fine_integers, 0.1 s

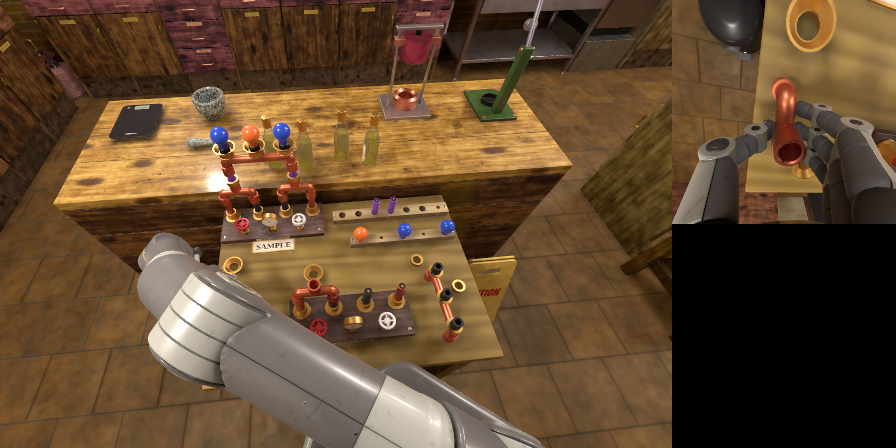R 97 652 63, 8 -8 -99, 72 -68 12, 19, tips 0 -21 175, 30 21 178, 0 21 178, -30 21 178. Base. Head 32 55. Camera 1 196 922, 48 30 -82, 53 -85 0
9664,65198,6309,27857,11940,626,1904,0,-2147,17535,3034,2088,17777,0,2087,17808,-3034,2088,17764,0,0,0,5629,9650

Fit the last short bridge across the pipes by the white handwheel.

9622,65210,8176,27728,12246,644,433,0,700,16169,3034,499,17162,0,399,17216,-3034,498,17212,-2,1,5,5611,9649
